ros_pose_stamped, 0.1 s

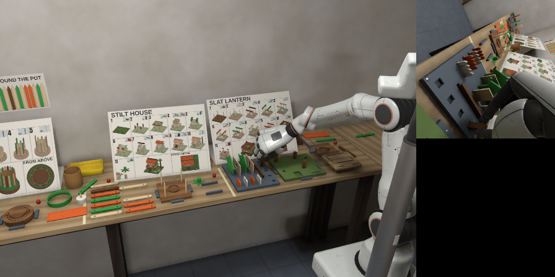R 643 172 52, 53 -1 -85, 0 100 -1, 0, tips 22 50 177, 23 80 178, 9 62 98, -14 57 88, -30 56 79. Base. Camera -592 793 871, 85 -25 -46, -29 -96 -1
pose: {position: {x: 0.6428, y: 0.1719, z: 0.0520}, orientation: {x: -0.003, y: 0.960, z: -0.004, w: 0.278}}
gripper: {position: 0.0000}
thumb: {thumb_x: 0.0217, thumb_y: 0.0503, thumb_z: 0.1767}
index: {index_x: 0.0229, index_y: 0.0797, index_z: 0.1783}
middle: {middle_x: 0.0094, middle_y: 0.0622, middle_z: 0.0979}
ring: {ring_x: -0.0140, ring_y: 0.0570, ring_z: 0.0880}
little: {little_x: -0.0299, little_y: 0.0564, little_z: 0.0788}
base: {forward: 0.0000, left: 0.0000, turn_left: 0.000}

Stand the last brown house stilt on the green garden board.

pose: {position: {x: 0.6337, y: 0.1627, z: 0.0755}, orientation: {x: -0.004, y: 0.960, z: -0.007, w: 0.278}}
gripper: {position: 0.0002}
thumb: {thumb_x: 0.0222, thumb_y: 0.0554, thumb_z: 0.1754}
index: {index_x: 0.0237, index_y: 0.0746, index_z: 0.1770}
middle: {middle_x: 0.0093, middle_y: 0.0622, middle_z: 0.0948}
ring: {ring_x: -0.0140, ring_y: 0.0580, ring_z: 0.0847}
little: {little_x: -0.0299, little_y: 0.0572, little_z: 0.0765}
base: {forward: 0.0001, left: 0.0000, turn_left: 0.000}
